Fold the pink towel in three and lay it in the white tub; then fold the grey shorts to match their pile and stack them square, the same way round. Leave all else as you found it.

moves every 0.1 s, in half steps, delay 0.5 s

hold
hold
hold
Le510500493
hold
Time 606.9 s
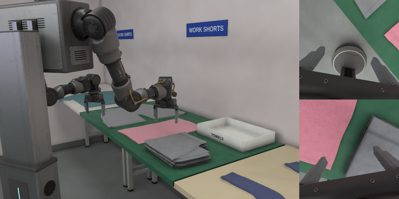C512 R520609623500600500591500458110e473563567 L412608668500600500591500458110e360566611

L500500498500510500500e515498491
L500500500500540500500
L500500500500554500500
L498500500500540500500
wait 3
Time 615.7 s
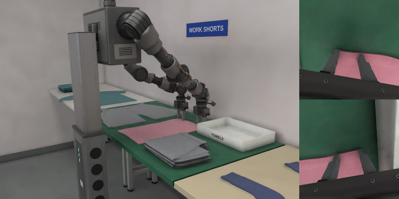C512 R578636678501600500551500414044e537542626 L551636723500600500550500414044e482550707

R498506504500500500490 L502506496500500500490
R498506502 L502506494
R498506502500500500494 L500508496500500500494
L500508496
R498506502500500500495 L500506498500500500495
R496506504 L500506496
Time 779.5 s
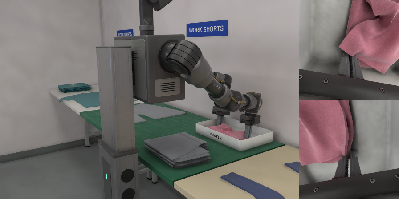C512 R632634618488599493585514551005e589567566 L605634667488599492415486450005e558536658

R500470500e500468500 L500470502e500468500
R500454500e500454500 L500454502e500454500
R500442500e498454500 L498444500e500446506
R500442500e498456500 L498442498e500444508
R500448500e498456500 L500448500e500448506
R500456500e500456500 L498454500e500454500
R500456500e500456500 L500456500e500456500
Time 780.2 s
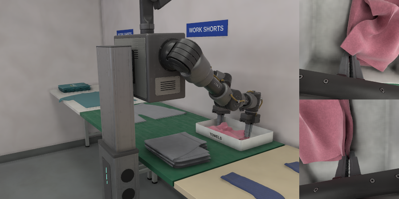C512 R632631619488599493585514551005e589564566 L605631668488599493415486450005e558533659

R500458500e500454500 L500458500e500458498
R498456500e500454500 L498456500e500458498
R498454498e500454500 L498454500e500456500
R500454500e500454498 L500454500e500456500
R500458500e500456500 L500458500e500458498
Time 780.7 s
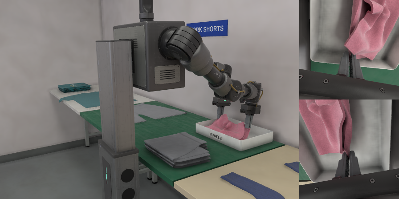C512 R632619619488599493585514551005e588554566 L605618667488599493415486450005e557521660

R500460500e500456500 L500458498e500460498
R500466500e502454500 L498466498e500466492
R500478500e502464500 L498478500e501480490
Re502482500 Le500492492
R500500498 L500500500
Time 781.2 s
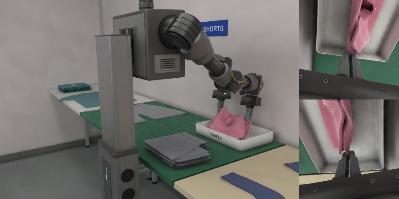C512 R632608618488599493585514551005e588543566 L605607668488599493415486450005e557510660

L502500500
hold
hold
hold
hold
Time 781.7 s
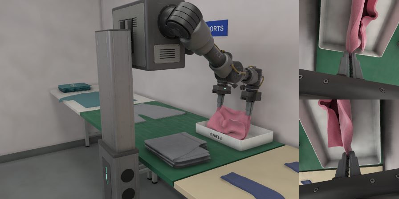C512 R632601618488599493585514551005e589534566 L604601667488599493415486450005e558504658

hold
hold
hold
hold
hold
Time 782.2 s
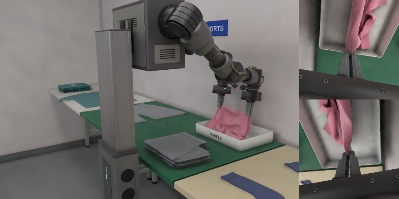C512 R632601618488599493585514551005e589534566 L605601667488599493415486450005e558504658

R500490494502502496500 L496492494502498498500
R503480486504502492500 L499482486504500492500
R505470478507500488500 L501468478507500488500
R503464474509500486500 L501462474509500486500
R504458470509500482500 L502456470509500482500
R502456468511500481500 L500454468511500481500
R502450468511500481500 L498450468511500481500
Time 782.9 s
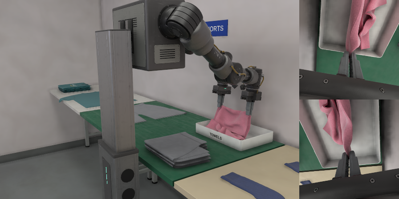C512 R632600617490599494586511550005e587538564 L605600666490599494415488449005e556501663

R498448468511500479500 L496446470511500479500
R494444470513500477500 L492444469511500477500
R490444471513500477500 L487442473513500477500
R485440477513500477500e461534476 L481440477515500477500
R481438481513500477500e468532468 L479438481515500477500
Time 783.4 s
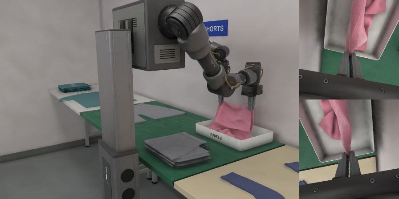C512 R633590611504600503586495551005e577549558 L605590660504600503414505449005e551491676

R477438483513500477500e472530466 L475438483513500477500
R473436482513500477500e476526467 L473438482513500479500
R471438482513500477500e478524469 L471438482513500479500
R469440482513500477500 L471438482513500479500e511436479
R469444482513500479500 L471442480513500479500e516422467
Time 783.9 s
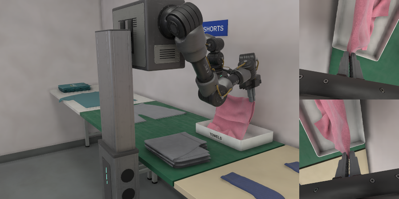C512 R630576605523596514583473549005e567558553 L601575654524596514417527451005e547482683

R471446482513500481500 L471444482513500479500e521416451
R473450482511500481500 L471450482513500481500e523426441
R473454484511500481500 L473454484513500481500e524426433
R475458487511500483500 L475460485511500483500e524434423
R477464487509500484500 L477464485509500484500e523438417
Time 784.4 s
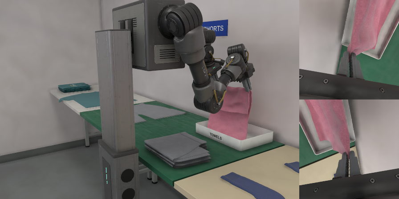C512 R623561600541588524576453545005e562563546 L595560649541588524424547455004e548468682

R481468487509500486500 L479468487509498488500e521448417
R483476489507500488500 L483474489509498490500e518460425
R488486493 L490484493e511480451
R496494498502500496500 L496494500502500496500e505492478
L500500502
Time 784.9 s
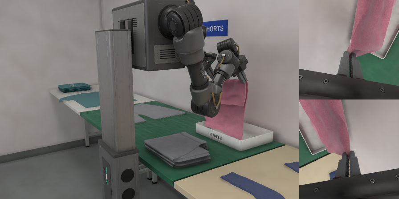C512 R617550597553578532568438540005e559566542 L588550645554578531433562460004e553451666

hold
hold
hold
hold
hold
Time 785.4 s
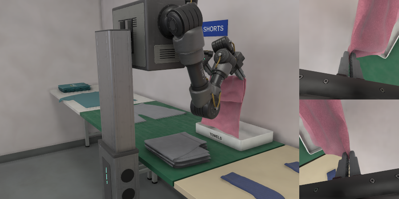C512 R615547595558574534564433538005e558567540 L586546644557574534436567462004e555446656

hold
hold
hold
hold
hold
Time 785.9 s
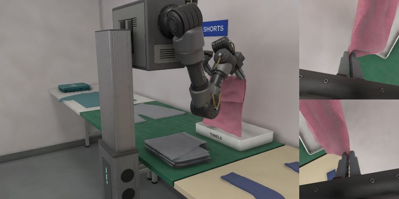C512 R615547595558574534564433538005e558567540 L586546644557575534436567462004e555446656

hold
hold
hold
hold
hold
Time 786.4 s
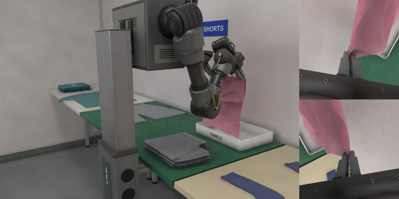C512 R615547595558574534564433538005e558567540 L586546644557575534436567462004e555446656

hold
hold
hold
hold
hold
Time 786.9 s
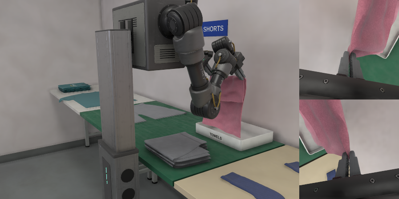C512 R615547595558574534564433538005e558567540 L586546644557575534436567462004e555446656

hold
hold
hold
hold
hold
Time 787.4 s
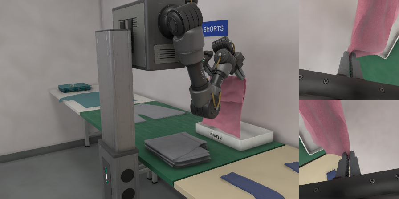C512 R615547595558574534564433538005e558567540 L586546644557575534436567462004e555446656

hold
hold
R500506498500500500500 L500506500
R502514496498500502500 L500514498500500500500
R504522494 L502522496500500502500
R504524492498500504500 L502526494500500504500
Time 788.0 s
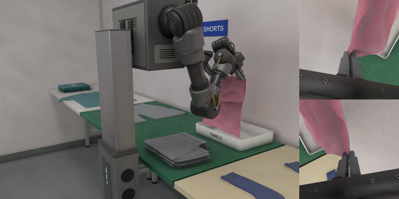C512 R615547595558574534564433538005e558567540 L586546644557575534436567462004e555446656

R504528492498500504500 L502530496498500504500
R504530496496500506500 L502534496498500504500
R506532502496500506500 L504534500498500504500
R512534507 L506536502498500504500
R519536511498500504500 L514538509496500504500
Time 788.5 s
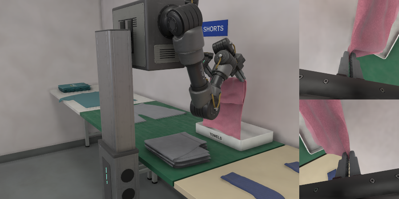C512 R615550594556576533565435538005e557568537 L586550643556575534435566462004e556449656

R525536513498498506500 L521538513496500506500
R527534518498498506500 L527538518496500506500
R527536518496500506500 L531538518496500506500e485542551
R529536518496500506500 L531540520496500506500e483550553
R531538518496500506500 L531538518496500506500e483550547
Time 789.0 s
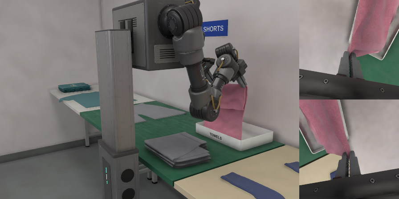C512 R618558595553579531568439540005e557569535 L588559644553578532433562460004e557457660

R531538520498500506500 L531538520496502506500e484550543
R531538518496500506500 L531538520496502506500e484554541
R531538518498500508500 L533540520496500506500e486550531
R531536520496500506500 L533540520496500506500
R531538520496500506500 L533538520496500506500
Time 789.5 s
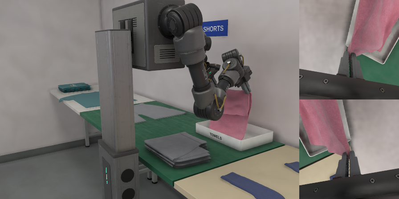C512 R625567599549583529571444542005e562567535 L595568648549582530430557458004e554468671

R531536518496500506500 L531536520496500506500
R531536516498500506500 L529538518496500506500
R529534516498500506500 L529536518496500506500
R527534516 L527534518498500506500
R525532515498500504500 L527532516498500504500
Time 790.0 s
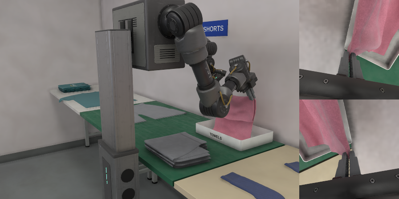C512 R633576604545586525574449544005e569564535 L603578653545585527427552457004e551479677

R525532515498500504500 L525532515498500504500
R523528513498500504500 L525530513496500504500
R521528513498500504500 L523528513496500504500e496536500
R519524511498500504500 L521526513498500504500e498536496
R517522511 L517522511498500504500
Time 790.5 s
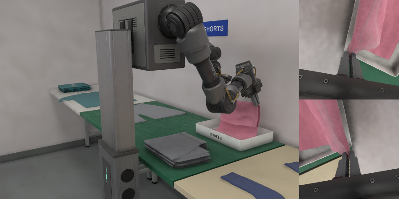C512 R640585608541588523576453545005e575561536 L610587657541588525424548455004e551486677

R514518509498500504500 L516520509
R512516507 L514516507
R510512505 L510512507500500502500
R506508504 L506506504
hold
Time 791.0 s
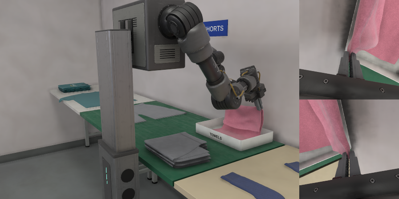C512 R645592611538590522577456546005e580558538 L616594661538590523423544454004e551493675

hold
R500498498500500502500
hold
hold
L500500500498500502500
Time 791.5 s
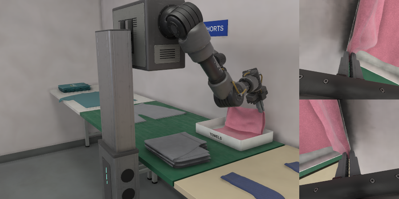C512 R647595612537590521578457546005e582556539 L618596662537590522422543454004e552495674

hold
hold
hold
hold
hold
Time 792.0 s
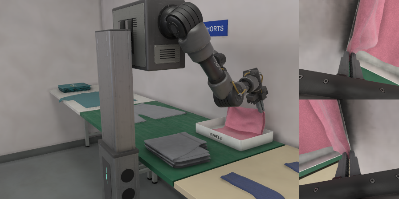C512 R647594612536591521578458546005e582556540 L618596662537590522422543454004e552495674

L498500500
hold
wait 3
R496508500 L496506498
R494516498 L492512496
R490522495 L490518495
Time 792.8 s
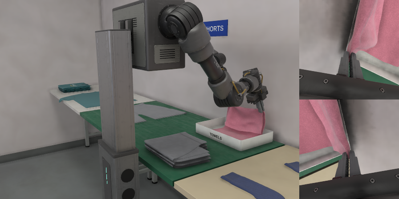C512 R647594612536591521578458546005e582556540 L618596662536591522422542454004e552495674

R488522493 L488520495500502500500
R484522493 L486520495
R482520493 L484520493
R478518491 L480516491
R475514489500502500500 L477514489500502500500
R471510486 L471508486
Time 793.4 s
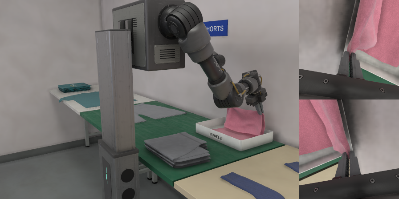C512 R646598611536591521578458546005e581557538 L616599661536591522422542454004e551497674

R465510482 L467508484500502500500
R463508480500502502500 L465506484500502502500e496498508
R459510482500504502500 L463508484500504502500e496498508
R461512484 L465512484
R463516484498502500500 L469516486
